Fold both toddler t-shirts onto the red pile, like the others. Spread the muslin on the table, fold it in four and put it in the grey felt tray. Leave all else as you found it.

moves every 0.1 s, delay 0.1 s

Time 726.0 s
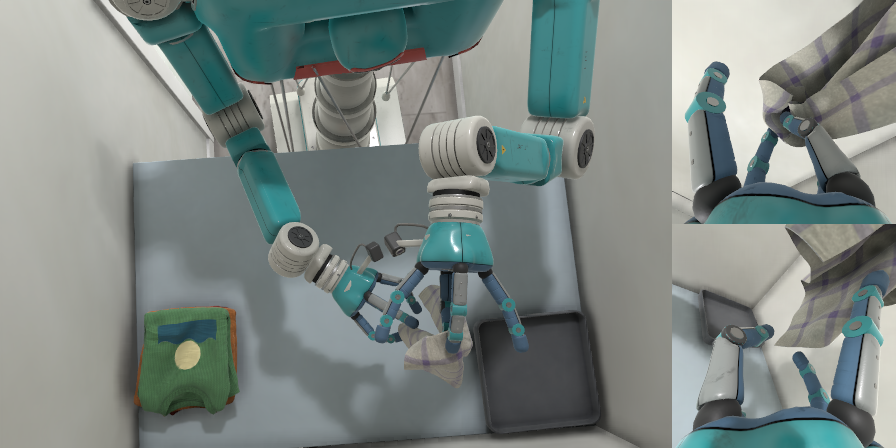C583 R528720237585504448448500415034t500476623i591500613m500524623r404500608e452739328 L530652236494500400500600500000t500503625i575500622m500491625r424500622e582703305

hold
R501499501
hold
hold
hold
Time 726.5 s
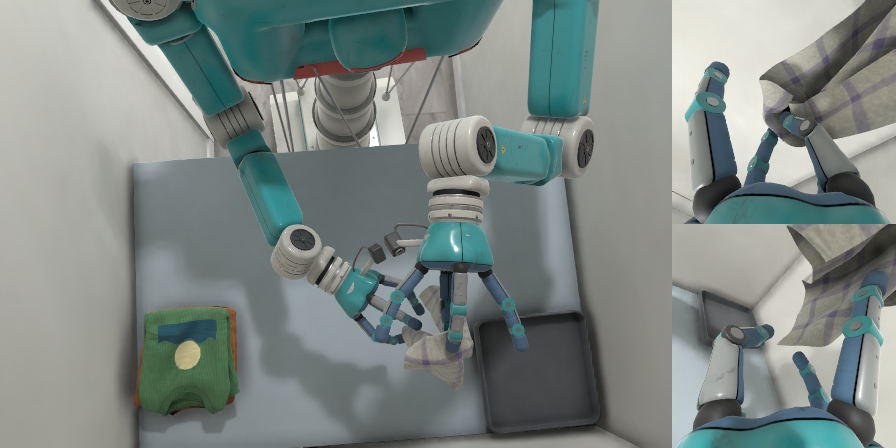C583 R528720237585504448448500414034t500476623i591500613m500524623r404500608e452738327 L530652236494500400500600500000t500503625i575500622m500491625r424500622e582703305

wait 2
R501498500499499498500
R502497500498499496500
R502497499497500496500
R502498499497500496500
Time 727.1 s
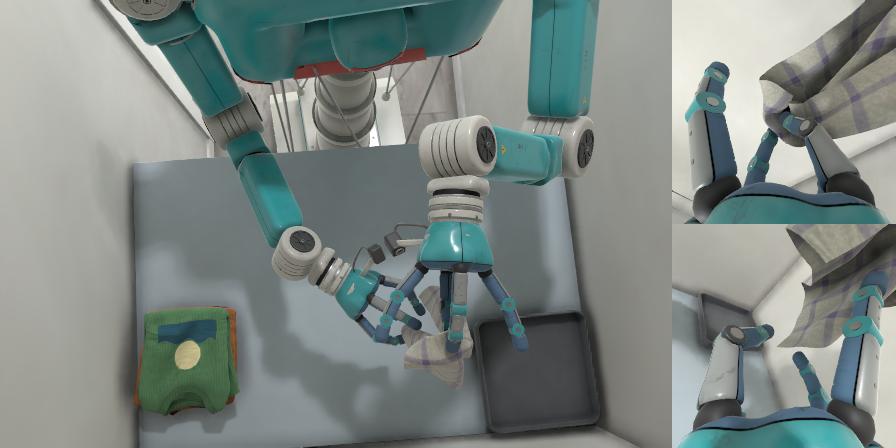C583 R529720237586501449449500414034t500476623i591500613m500524623r404500608e452738327 L530652236494500400500600500000t500503625i575500622m500491625r424500622e582703305

R502498500497500495500
R502497500498500496500
R501498500499500498500
hold
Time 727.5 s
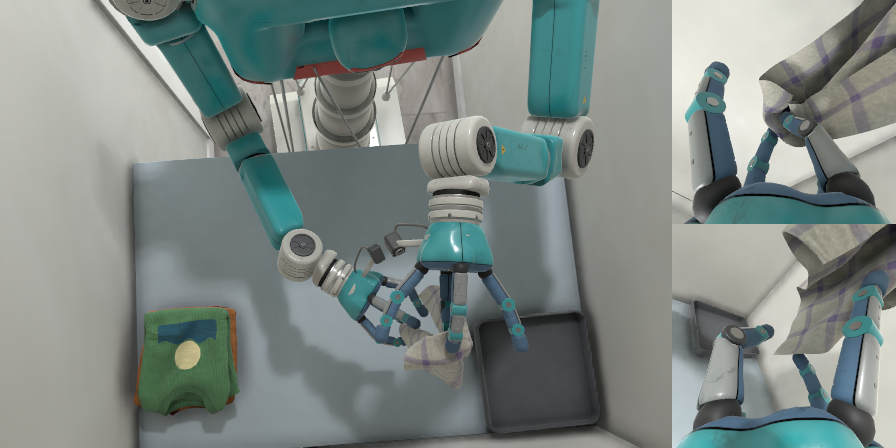C583 R530719236586493449449500414034t500476623i591500613m500524623r404500608e451738327 L530652236494500400500600500000t500503625i575500622m500491625r424500622e582703305

hold
hold
R498498502t500505500i505500495m500497500
R496497503m500496500
Rt500505500
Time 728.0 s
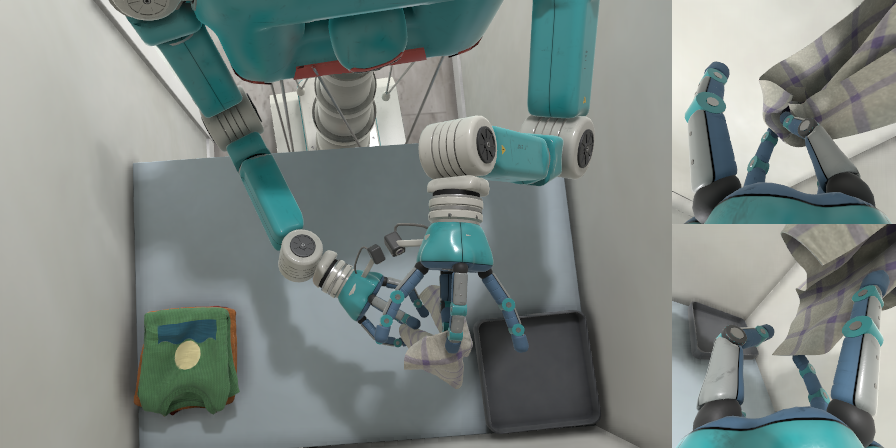C583 R530719237586493449449500414031t500478623i591500613m500523623r404500608e451739327 L530652236494500400500600500000t500503625i575500622m500491625r424500622e582703305

Rt500505500m500496500
Rt500505500m500496500
Rt500505500m500496500
Rt500505500m500496500
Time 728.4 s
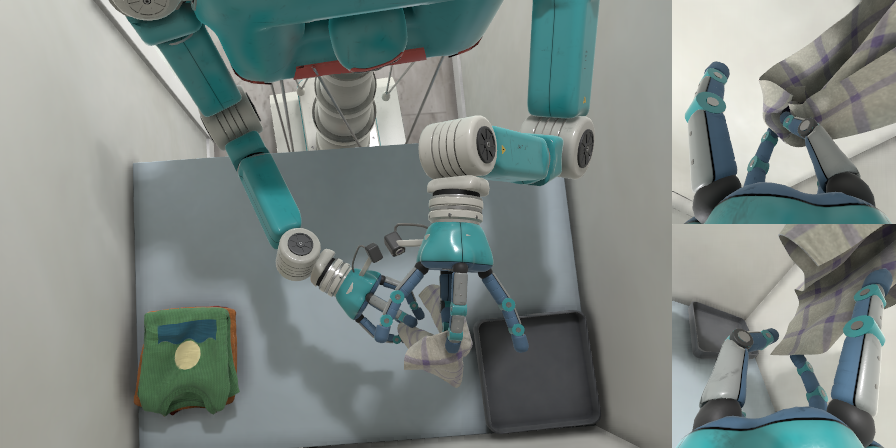C583 R529719237586493449449500414020t500485623i592500612m500518623r404500608e451739327 L530652236494500400500600500000t500503625i575500622m500491625r424500622e582703305

Rt500505500m500496500
Rt500505500m500495500
Rt500505500m500495500
Rt500505500m500495500
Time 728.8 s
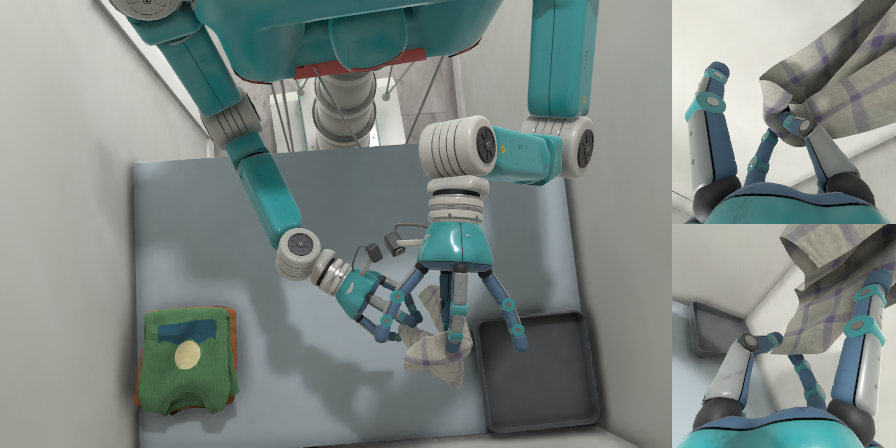C583 R529719237586493449449500414010t500490623i592500612m500514623r404500608e451739327 L530652236494500400500600500000t500503625i575500622m500491625r424500622e582703305

Rt500505500m500495500
Rt500505500m500495500
Rm500495500
Rt500506500m500494500
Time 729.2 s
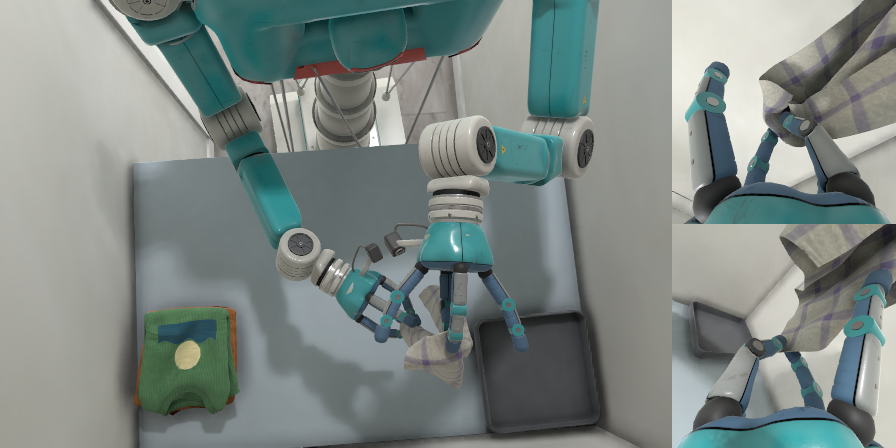C583 R529719237586493449449500414000t500496624i592500612m500509624r404500608e451739327 L530652236494500400500600500000t500503625i575500622m500491625r424500622e582703305

Rm500493500
Rm500491501
Rt500511494m500483495
Rt500524482i502500499m500467473r504500503
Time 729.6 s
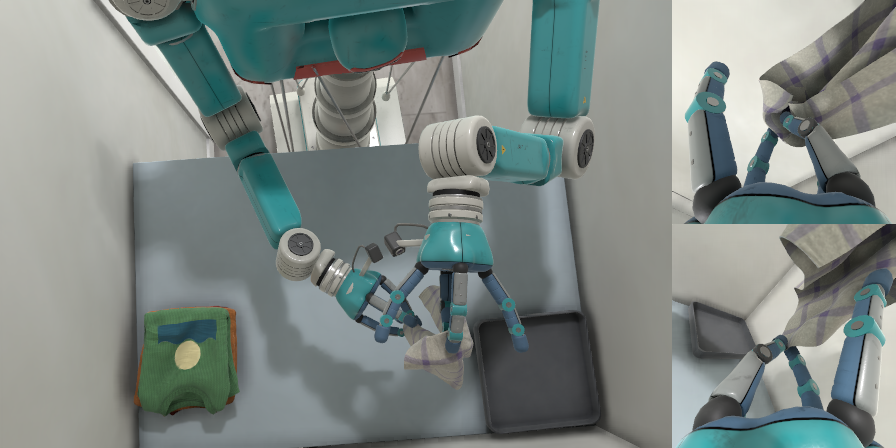C583 R529719237586493449449500414000t500497626i592500612m500508628r404500608e451739327 L530652236494500400500600500000t500503625i575500622m500491625r424500622e582703305

Rt500533469i499500501m500456449r505500504
Rt500535465i496500503m500455441r505500504
Ri494500504m500454443r505500504
Rt500531468i494500504m500454444r505500504
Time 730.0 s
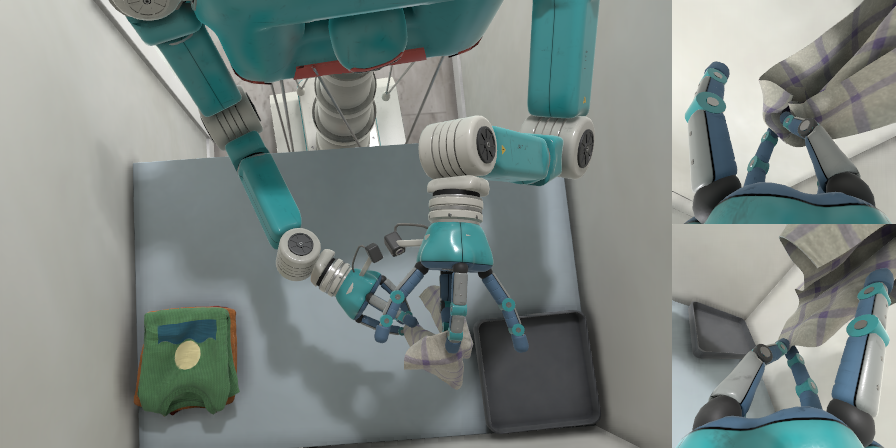C583 R529719237586493449449500414000t500502622i591500613m500507626r408500612e451739327 L530652236494500400500600500000t500503625i575500622m500491625r424500622e582703305

Rt500531469i494500504r506500504
Rt500530470i494500504r506500504
Ri494500503r506500504
Ri495500503r506500503
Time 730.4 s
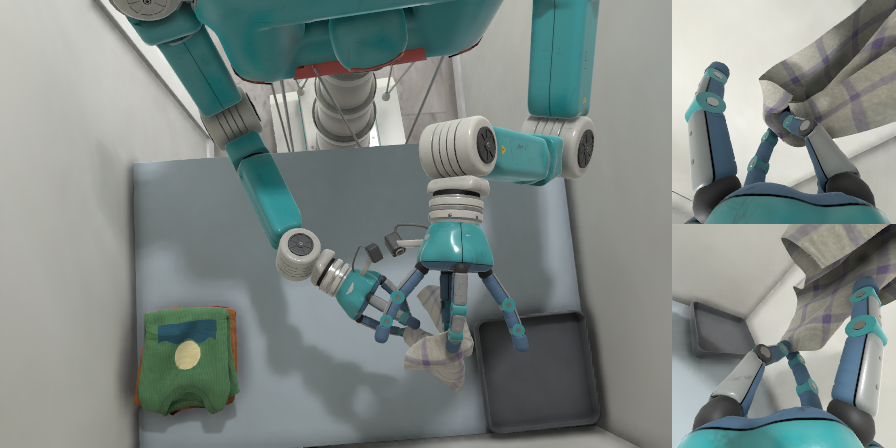C583 R529719237586493449449500414000t500503622i584500618m500508626r415500616e451739327 L530652236494500400500600500000t500503625i575500622m500491625r424500622e582703305

Ri496500502r506500503
Ri495500502r506500503
Ri497500501r505500502
Ri497500501r504500502
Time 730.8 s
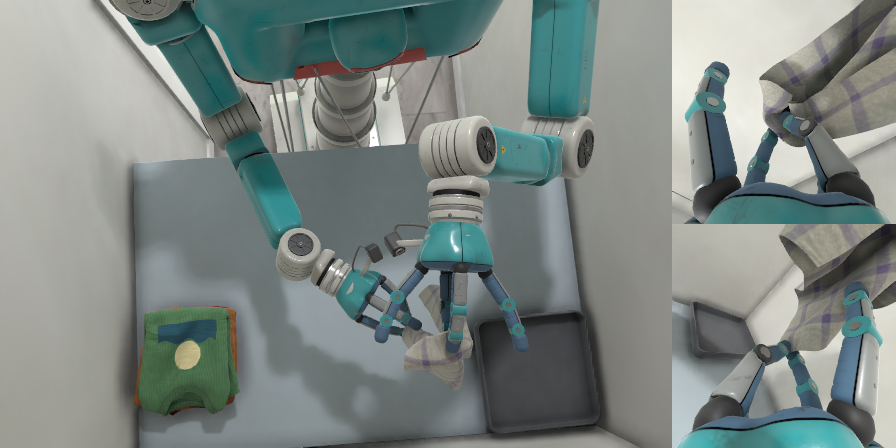C583 R529719237586493449449500414000t500503622i579500620m500508626r421500620e451739327 L530652236494500400500600500000t500503625i575500622m500491625r424500622e582703305

hold
hold
hold
hold
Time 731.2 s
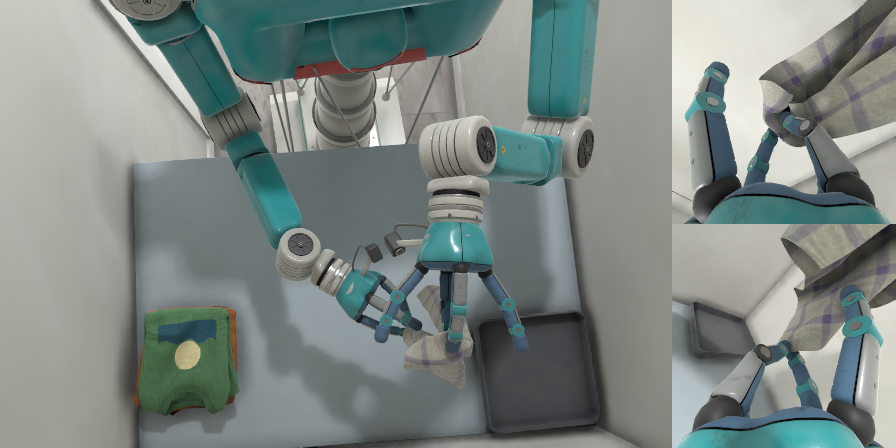C583 R529719237586493449449500414000t500503622i576500621m500508626r424500621e451739327 L530652236494500400500600500000t500503625i575500622m500491625r424500622e582703305

hold
hold
hold
hold
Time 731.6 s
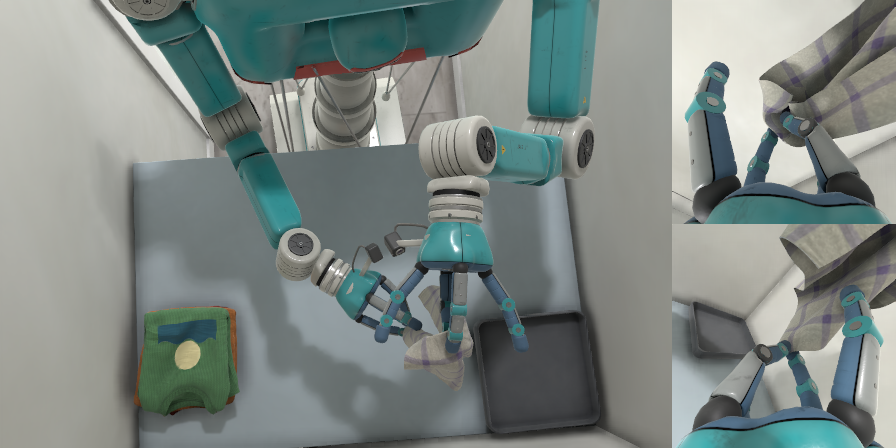C583 R529719237586493449449500414000t500503622i576500621m500508626r425500622e451739327 L530652236494500400500600500000t500503625i575500622m500491625r424500622e582703305

hold
hold
hold
hold
R496497501499501501500 L502500500
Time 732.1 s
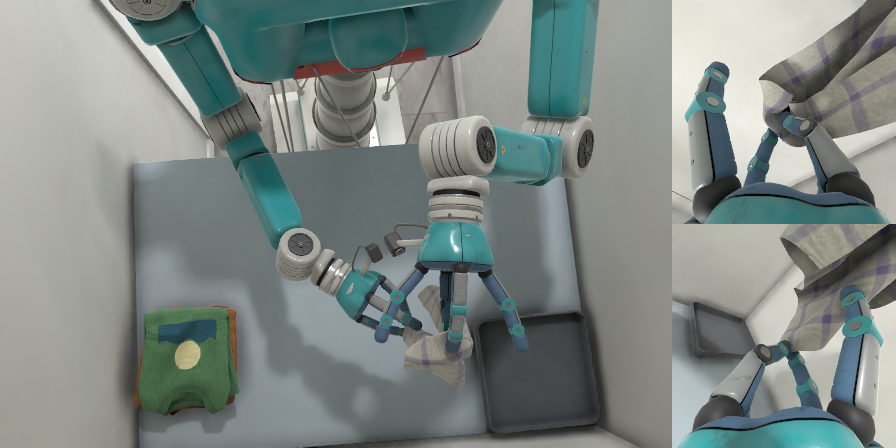C583 R529719237586493449449500414000t500503622i576500621m500508626r425500622e451739327 L530652236494500400500600500000t500503625i575500622m500491625r424500622e582703305

R492495501497502502500 L505502498501500501500
R487493501496504504500 L510504496502499502500
R483492502495505506500 L513505495502499503500
R481489502494506507500 L514507495502499504500
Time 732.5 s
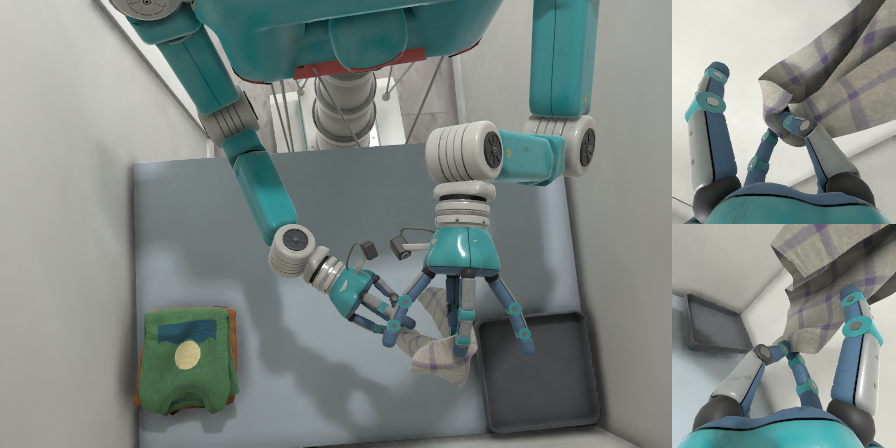C583 R524717237583495445445492417000t500503622i576500621m500508626r425500622e449740329 L534654234494502400497600502000t500503625i575500622m500491625r424500622e584705306

R480487502493507508500 L515508494502499504500
R480486501493508508500 L514508494502499504500
R481485501493507508500 L513509494502498504500
R483484501492507508500 L511509495502499504500
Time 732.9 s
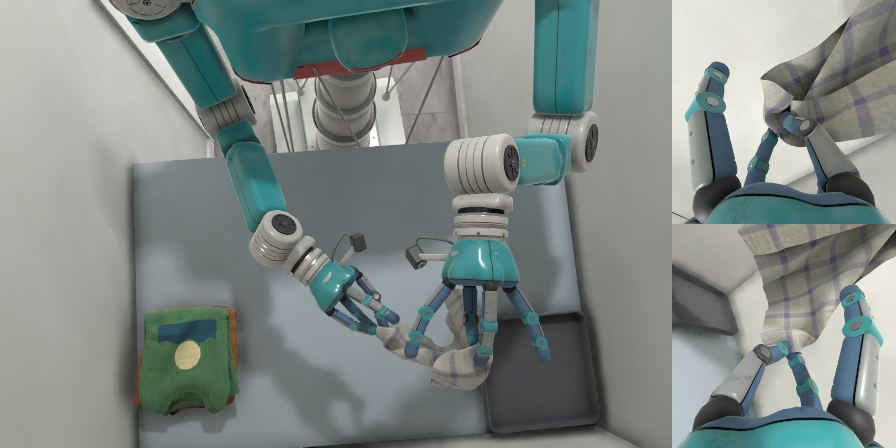C583 R515711237577499437438477425000t500503622i576500621m500508626r425500622e448741332 L540658231496505400491599505000t500503625i575500622m500491625r424500622e586708309

R484484500493507508500 L509509495502499504500
R486483500493507509500 L508509496503499505500
R487481500494506510500 L507509496503499504500
R488479500494506510500 L505509496502499504500
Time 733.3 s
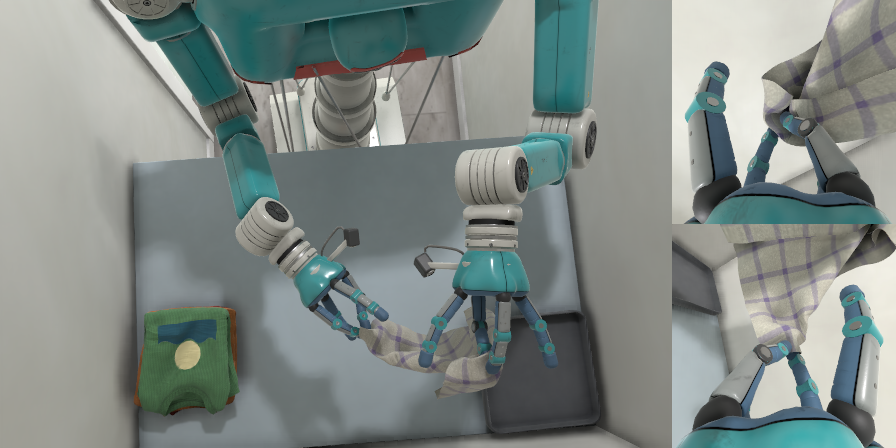C583 R508705236571502429435461434000t500503622i576500621m500508626r425500622e449741333 L544663229497508400484598509000t500503625i575500622m500491625r424500622e587710310

R489478499494506510500 L505509496502499504500
R489477499495506510500 L505509497502500504500
R490476499495505510500 L504510497502500504500
R491475498495505510500 L503511497503499504500
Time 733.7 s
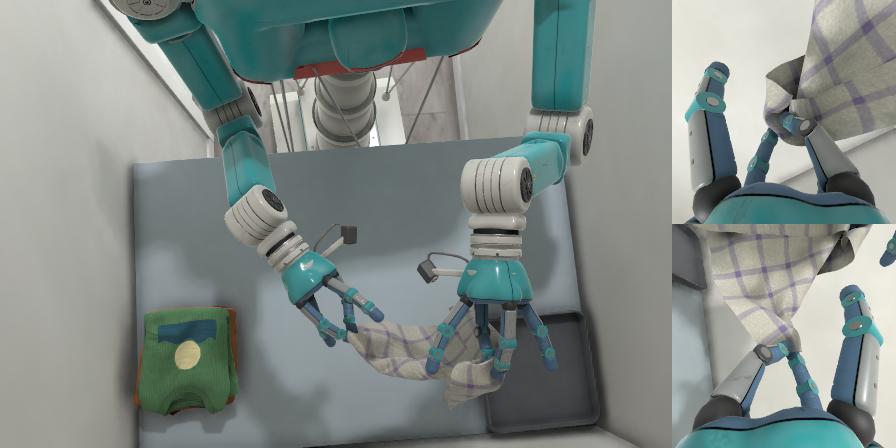C583 R504697236564506424436448443000t500503622i576500621m500508626r425500622e451740331 L546667227497511401479597511000t500503625i575500622m500491625r424500622e587712312

R491474498495506510500 L503510497503499504500
R491473498494506510500 L503510498502500504500e503504504
R493474498494505511500 L503510498502500504500
R494474498495506511500 L502510498502500503500
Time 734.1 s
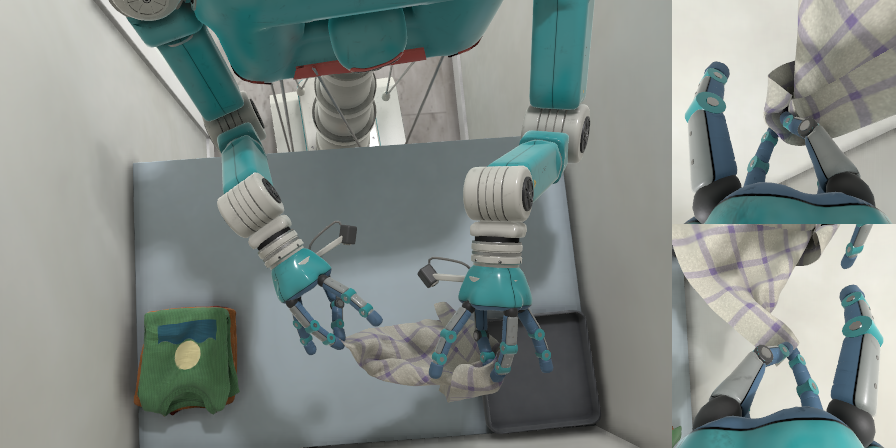C583 R500686234557508418441435453000t500505621i576500621m500509627r425500622e453737324 L547672226497514401473595515000t500503625i575500622m500491625r424500622e587714314

R494474498495506510500t500528472 L501509498502499504500
R495474498495505510500 L501509498502499504500
R496474498496505511500 L500509498503499504500
R497475498497505512500 L499509497503499505500
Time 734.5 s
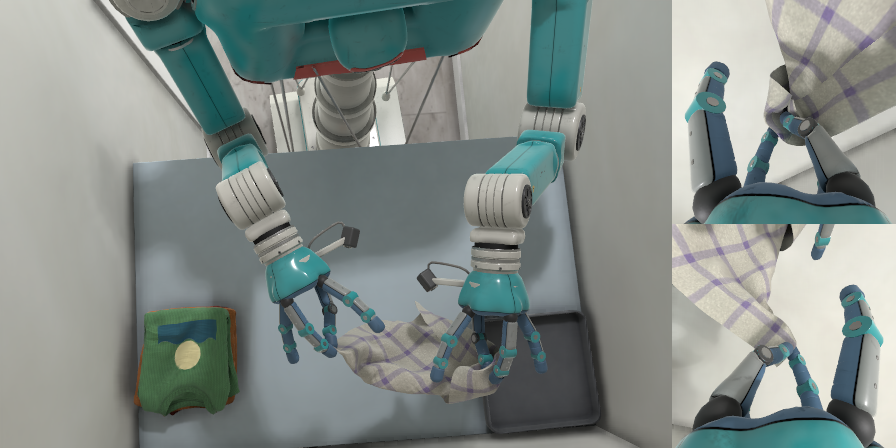C583 R497676233548511413449423462000t500505620i576500621m500509627r425500622e454732315 L548677224497518402467593518000t500503625i575500622m500491625r424500622e586716315

R497475498497505512500 L498509497502499505500
R496475498497505512500 L497509498502499504500
R497475498497505512500 L496508499503499504500
R497474497497505511500 L495508498503499505500
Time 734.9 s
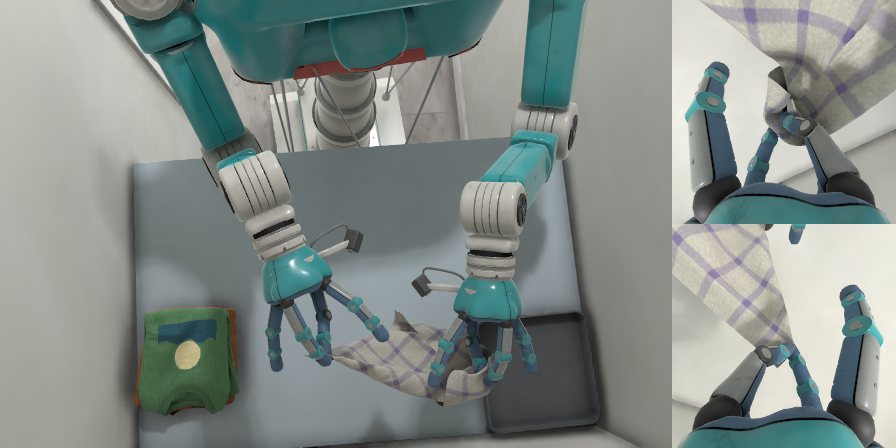C583 R496664232538515409463412470000t500505620i576500621m500509627r425500622e456723302 L547682223497522402460589521000t500503625i575500622m500491625r424500622e583718316

R497474497497505511500 L494509498502499505500
R497475497497505512500 L493509498502499505500
R499475497497505512500 L492508499502499505500
R499476497498504510500 L493507499502499504500
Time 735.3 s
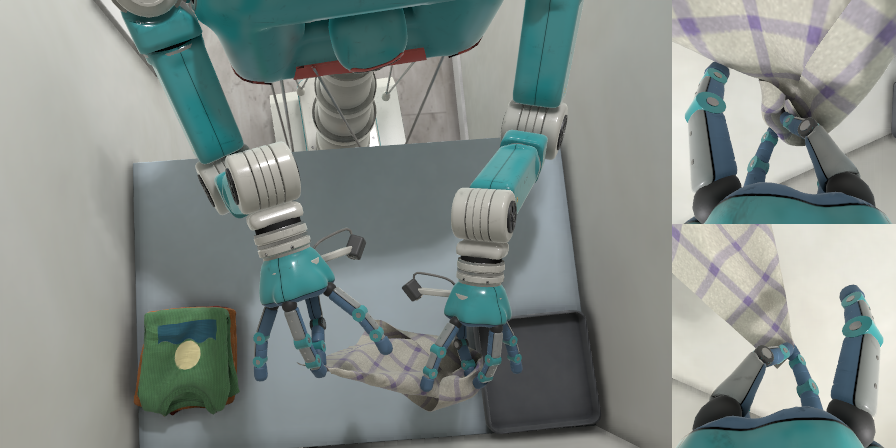C583 R495655230529517406475406476000t500505620i576500621m500509627r425500622e457715294 L544686222497525403454585523000t500503625i575500622m500491625r424500622e580719317

R499479498498504509500 L494506499502499504500
R500484499498503507500 L494504499502499503500
R500488500498502505500 L496503500
R500493500 L498501501501500501500
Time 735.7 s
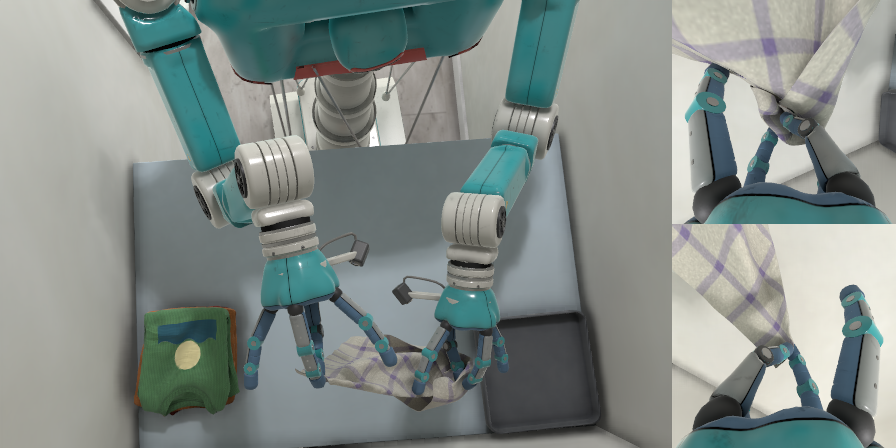C583 R494647229521517404486403480000t500506620i576500621m500509627r425500622e457706287 L542689221497527404449582525000t500503625i575500622m500491625r424500622e576720318

L499499501
R500499501500500500500
hold
hold
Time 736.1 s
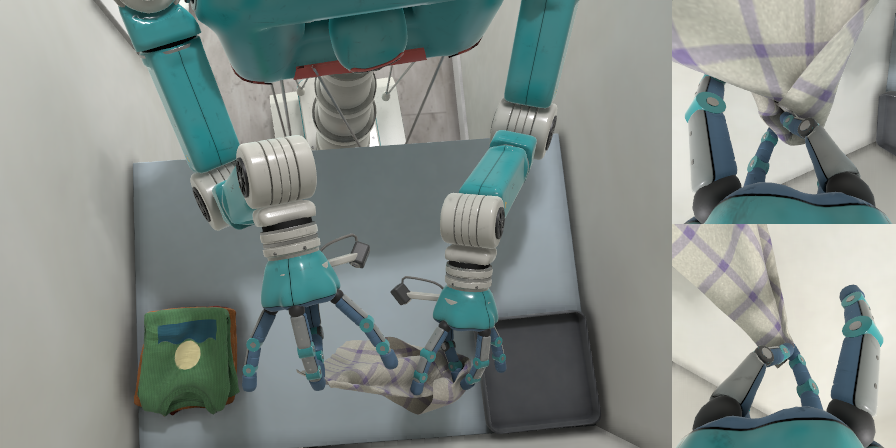C583 R494647228521517404487403480000t500506620i576500621m500509627r425500622e457705287 L541690221497528404448582526000t500503625i575500622m500491625r424500622e576720317

hold
hold
hold
hold
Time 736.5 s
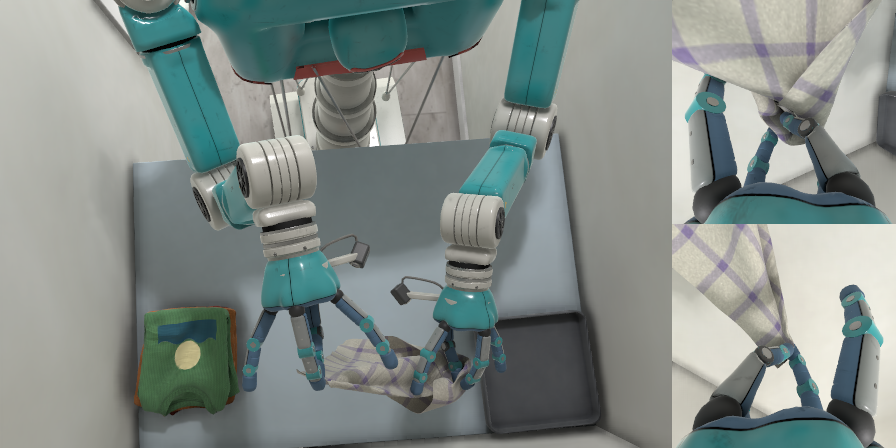C583 R494647228521517404487403480000t500506620i576500621m500509627r425500622e457705287 L541690221497528404448582526000t500503625i575500622m500491625r424500622e576720317

hold
hold
hold
hold
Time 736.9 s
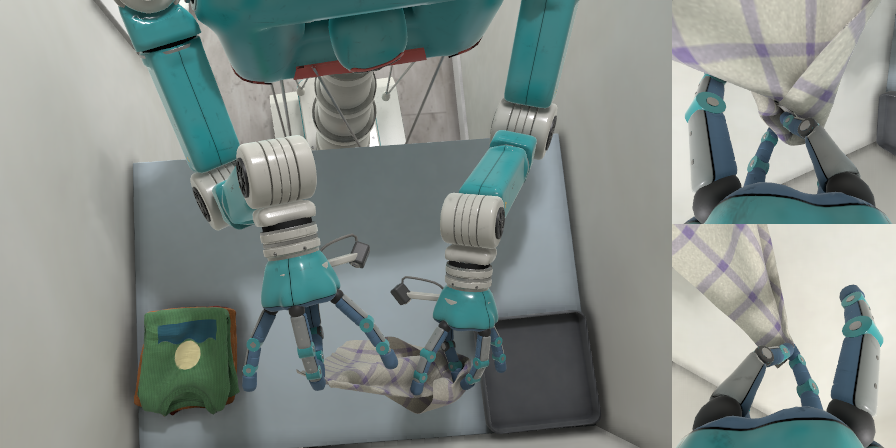C583 R494647228521517404486403480000t500506620i576500621m500509627r425500622e457705287 L541690221497528404448582526000t500503625i575500622m500491625r424500622e576720317

hold
hold
hold
hold
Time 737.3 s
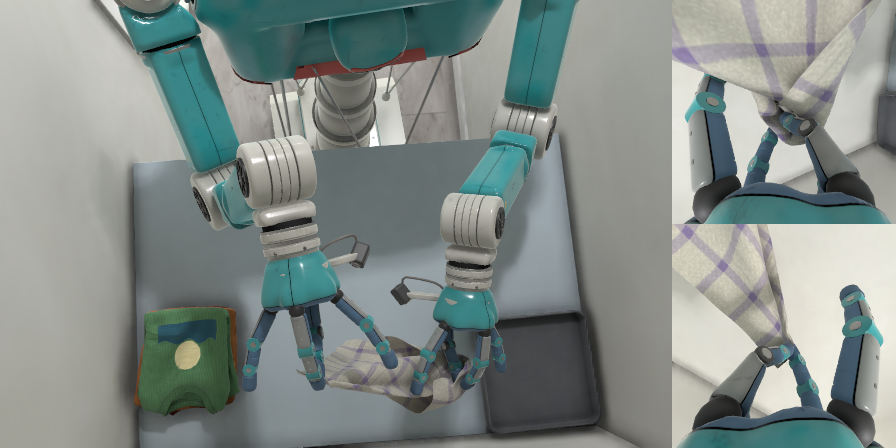C583 R494647228521517404486403480000t500506620i576500621m500509627r425500622e457705287 L541690221497528404448582526000t500503625i575500622m500491625r424500622e576720317

hold
L497500502500500501500
L493503502501500502500
L488506502503500503500
L484509502504500504500
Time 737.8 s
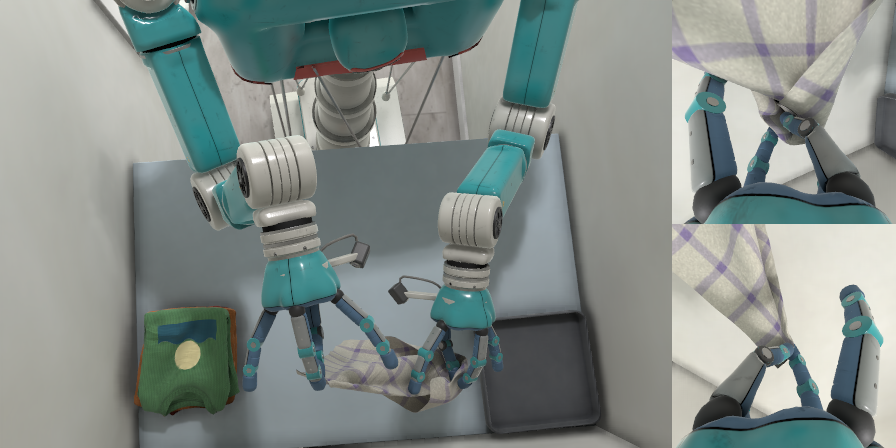C583 R494647228521517404486403480000t500506620i576500621m500509627r425500622e457705287 L539691221496529404447580527000t500503625i575500622m500491625r424500622e574720318

L481511503505500505500
L479512503505500506500e487500501
L478513503505500506500
L479513503505500506500
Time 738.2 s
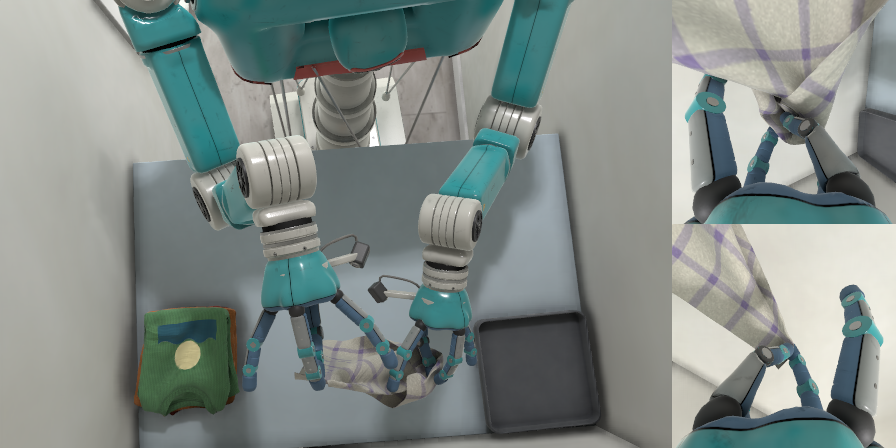C583 R494647228521517404486403480000t500506620i576500621m500509627r425500622e457705287 L531696222494536407440574532000t500503625i575500622m500491625r424500622e568721318

L480512503505500506500
L483510503505500505500
L488507502504501504500
L492504501
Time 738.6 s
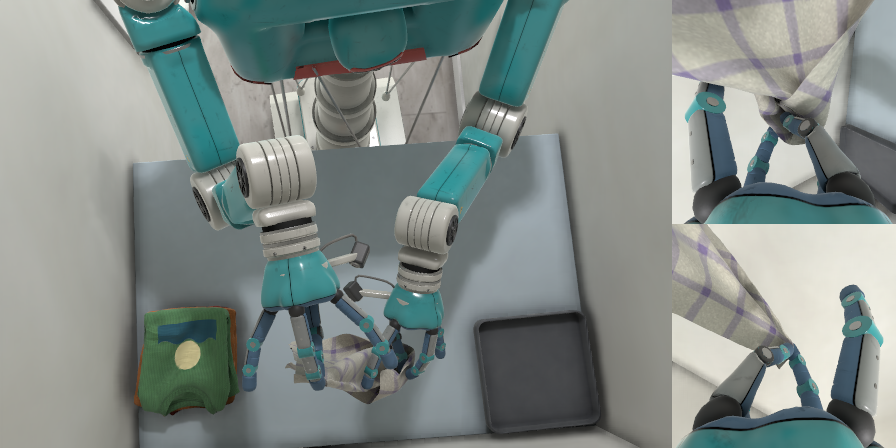C583 R494647228521517404486403480000t500506620i576500621m500509627r425500622e457705287 L523702223490542410435566537000t500503625i575500622m500491625r424500622e562721320

L496502501501500501500
hold
hold
L500499501
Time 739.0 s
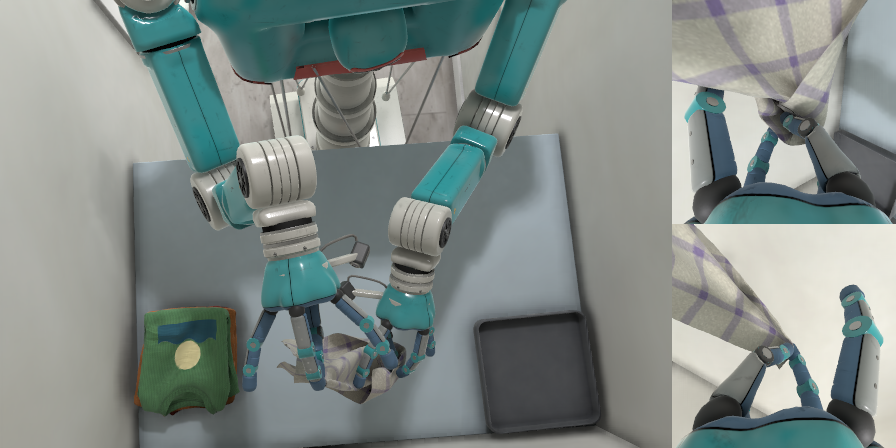C583 R494647228521517404486403480000t500506620i576500621m500509627r425500622e457705287 L521703223489543410434564539000t500503625i575500622m500491625r424500622e562721320

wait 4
Lt500468470i502500499m500541455r498500499
Lt500486486i510500495m500523479r490500495
Lt500510497i513500493m500494496r486500492
Lt500524499i516500490m500482499r486500491
Lt500528500i515500489m500478500r490500493
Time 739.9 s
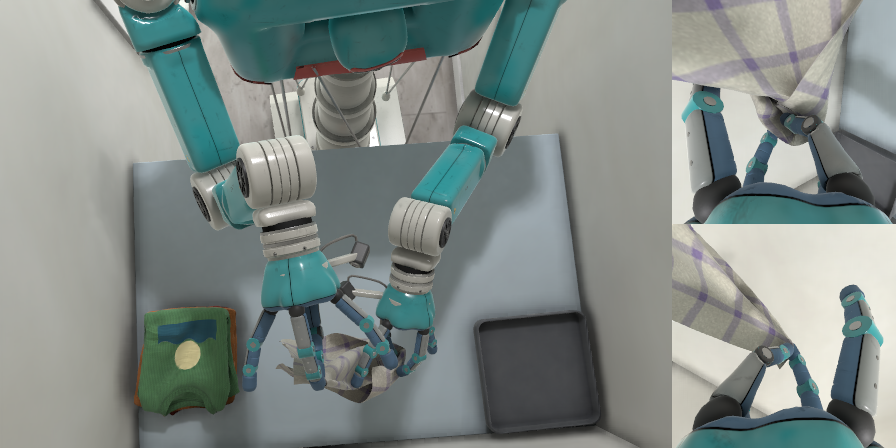C583 R494647228521517404486403480000t500506620i576500621m500509627r425500622e457705287 L521703223489543410434564539002t500506621i584500617m500491621r414500617e562721320

Lt500520501i510500493m500482502r491500493
Lt500507501m500492501
Lt500499501m500498501
hold
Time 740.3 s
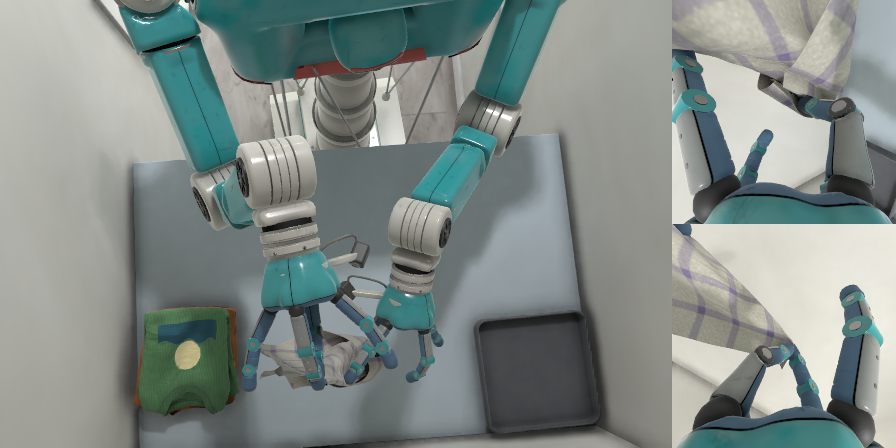C583 R494647228521517404486403480000t500506620i576500621m500509627r425500622e457705287 L521703223489543410434564539045t500530623i596500609m500472623r405500609e562721320

Lm500501500
hold
hold
hold
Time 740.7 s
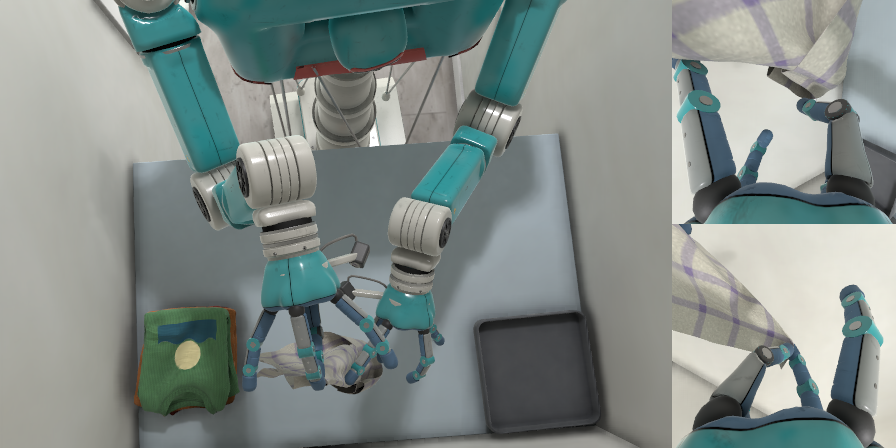C583 R494647228521517404486403480000t500506620i576500621m500509627r425500622e457705287 L521703223489543410434564539043t500528623i595500610m500472623r404500609e562721320

hold
L500498502501500501500
L500498503502499502500e503498497
L500497506503498503500e506498497
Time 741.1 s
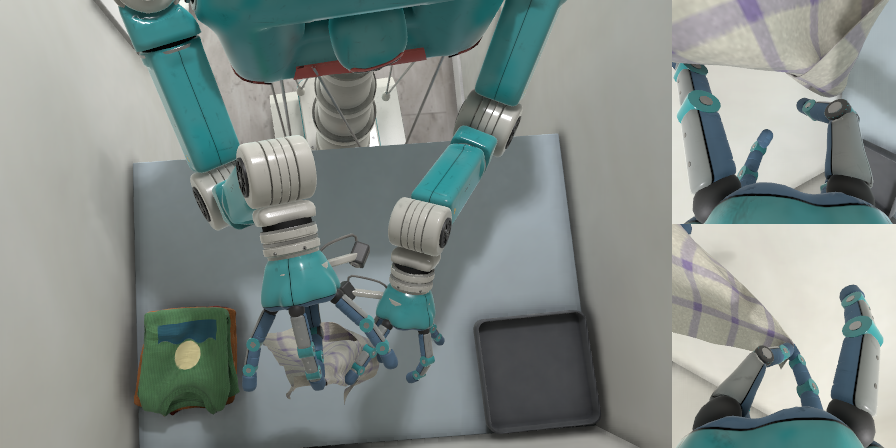C583 R494647228521517404486403480000t500506620i576500621m500509627r425500622e457705287 L521703223489544411433563539042t500528623i595500610m500472623r404500609e562720319

L502496510502498505500e507501499
L504494515501499507500e506506505
L506492520500499509500
L508491523500499510500
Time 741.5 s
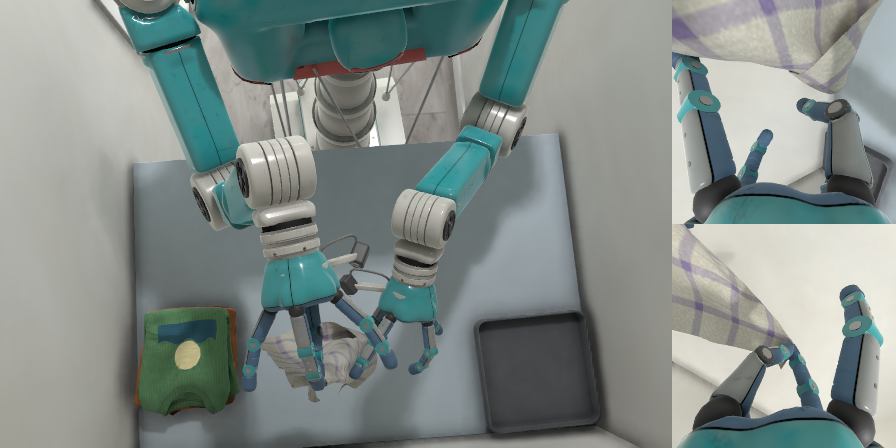C583 R494647228521517404486403480000t500506620i576500621m500509627r425500622e457705287 L522702228487545412427556539042t500528623i595500610m500472623r404500609e564723321

L508493524500499510500
L507496524499500509500
L506499523499500508500
L505503522499500508500
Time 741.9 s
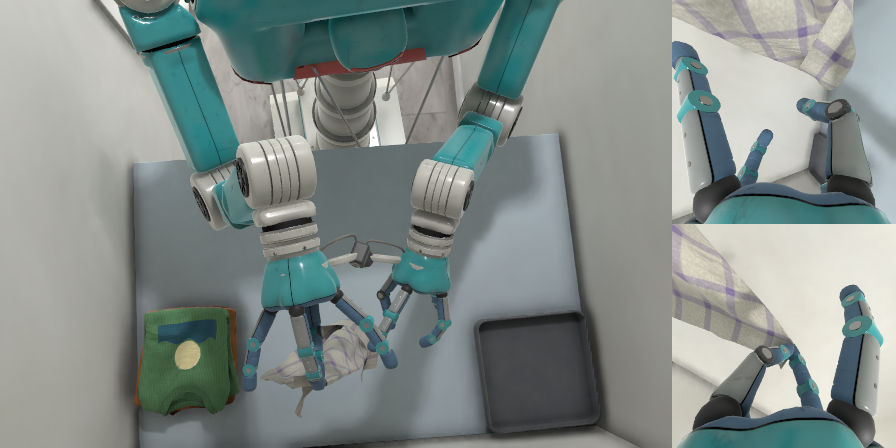C583 R494647228521517404486403480000t500506620i576500621m500509627r425500622e457705287 L526700238481542411420546538042t500528623i595500610m500472623r404500609e565729329

L504505522499500508500e508513519
L504508522500500507500e513513519
R500498501 L505510521500500507500
L503512520499501507500
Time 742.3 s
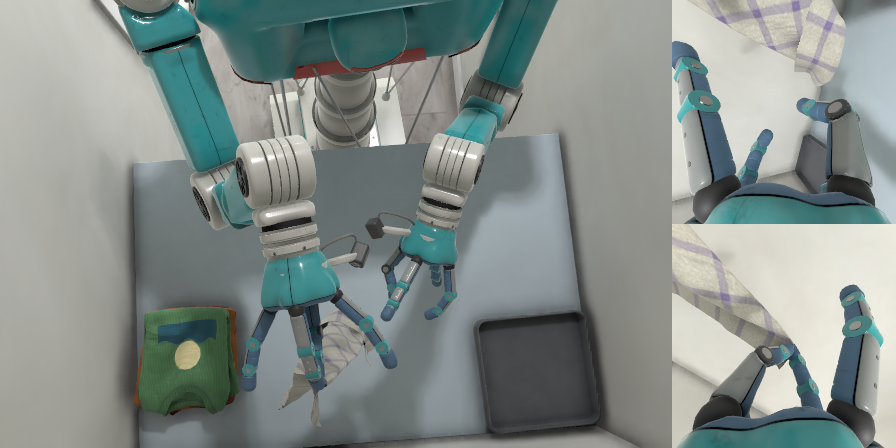C583 R494647228521517404486403480000t500506620i576500621m500509627r425500622e457705287 L528703247477539411415536538042t500528623i595500610m500472623r404500609e568735338

L502513519499501507500
L502512515500500505500
L502509511500500504500
L501505507
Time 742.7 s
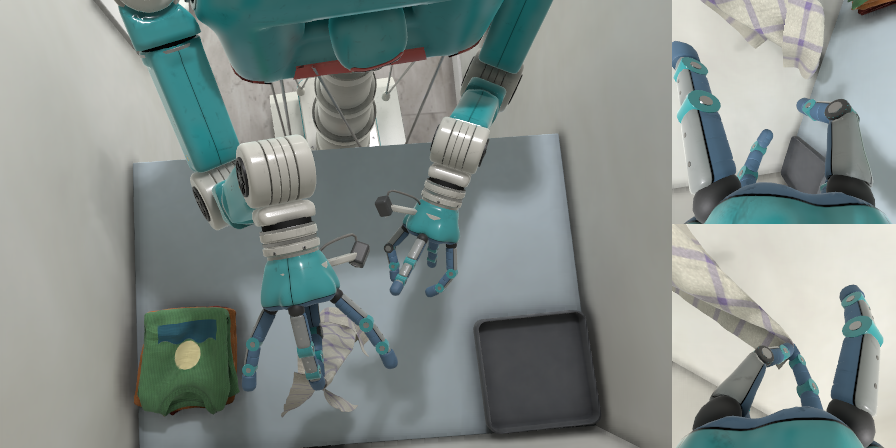C583 R494647229521517404486403480000t500506620i576500621m500509627r425500622e457705287 L528708253473536411412529538042t500528623i595500610m500472623r404500609e569739346

hold
hold
hold
hold
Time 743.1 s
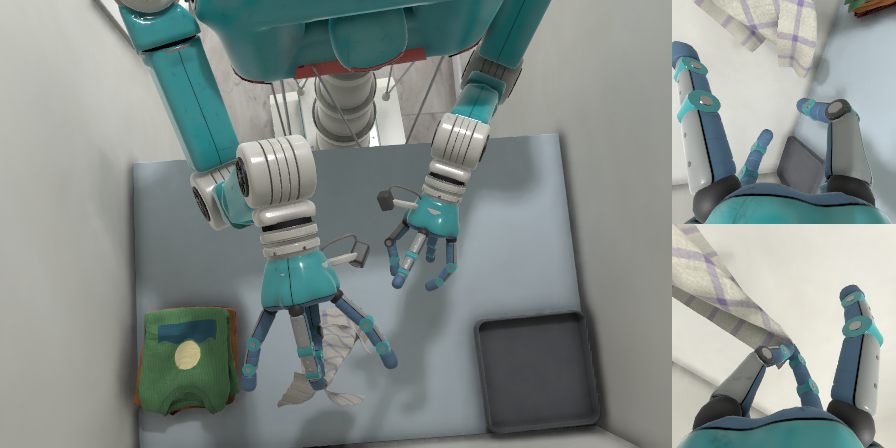C583 R494647228521517404486403480000t500506620i576500621m500509627r425500622e457705287 L529710255472535411412528538042t500528623i595500610m500472623r404500609e570740349

hold
hold
hold
hold
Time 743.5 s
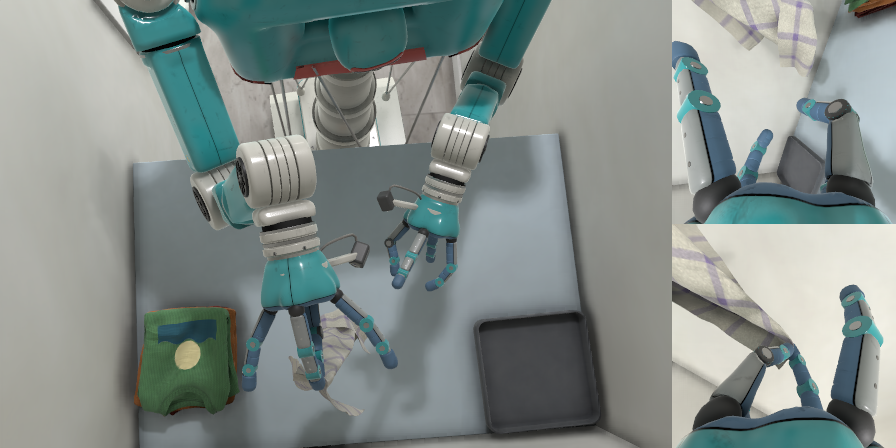C583 R494647228521517404486403480000t500506620i576500621m500509627r425500622e457705287 L529710255472536411412528538042t500528623i595500610m500472623r404500609e570740349

hold
hold
hold
hold
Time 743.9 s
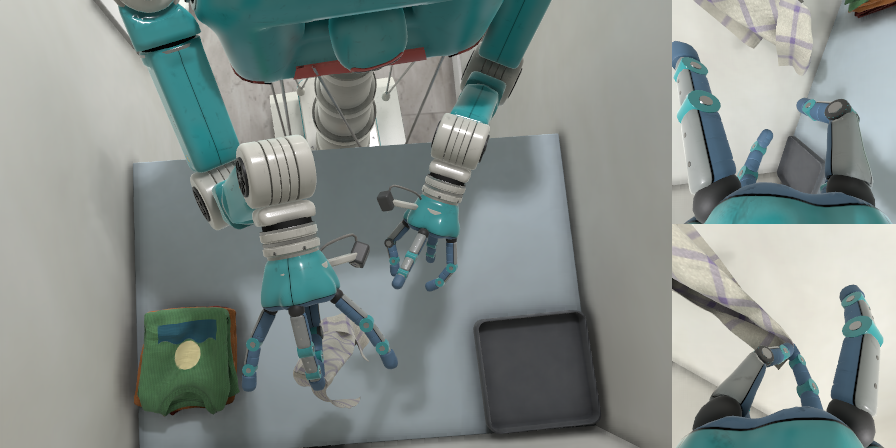C583 R494647228521517404486403480000t500506620i576500621m500509627r425500622e457705287 L529710255472536411412528538042t500528623i595500610m500472623r404500609e570740349

hold
hold
hold
hold
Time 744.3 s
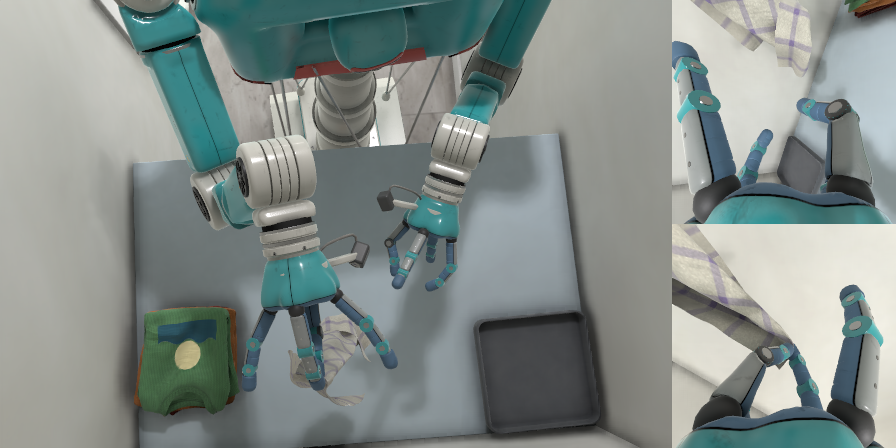C583 R494647228521517404486403480000t500506620i576500621m500509627r425500622e457705287 L529710255472536411412528538042t500528623i595500610m500472623r404500609e570740349

hold
hold
hold
hold
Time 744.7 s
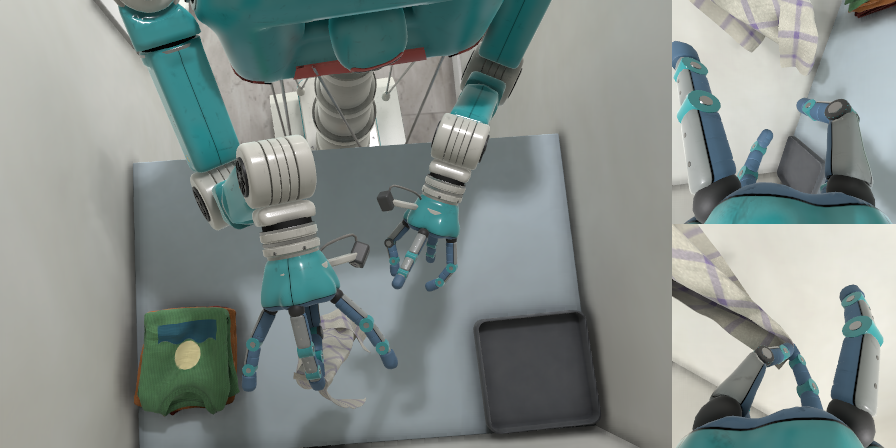C583 R494647228521517404486403480000t500506620i576500621m500509627r425500622e457705287 L529710255472536411412528538042t500528623i595500610m500472623r404500609e570740349

hold
hold
hold
hold
